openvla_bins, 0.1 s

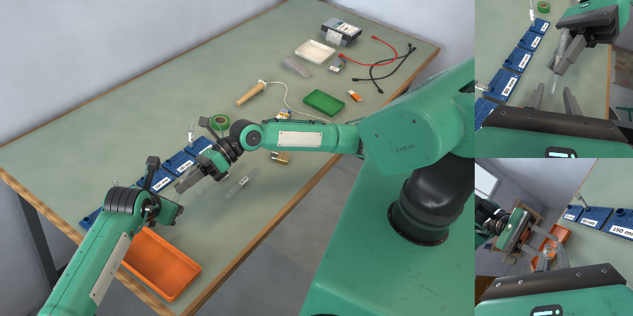R -137 71 1061, -77 62 -17, -30 -12 94, 13. L -158 113 1045, 25 10 96, 89 37 -27, 40. Camera 900, 10 -72 -68

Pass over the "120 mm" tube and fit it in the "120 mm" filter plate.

124 128 127 131 126 126 0 129 129 119 124 129 132 92
